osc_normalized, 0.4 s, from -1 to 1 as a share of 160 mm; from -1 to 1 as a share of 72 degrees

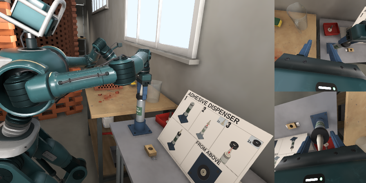R 512 17 211, 0 0 -100, -8 100 0, 66. L 456 179 298, 69 -8 -72, -12 -99 -1, 56. Base. Camera 235 -826 543, 27 90 -33, 96 -27 5

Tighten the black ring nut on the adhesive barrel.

[0.000, -0.006, -0.003, 0.000, -0.008, 0.655, -0.20, 0.000, 0.000, 0.000, 0.000, 0.000, 0.000, -0.01, 0.000, 0.000, 0.000]
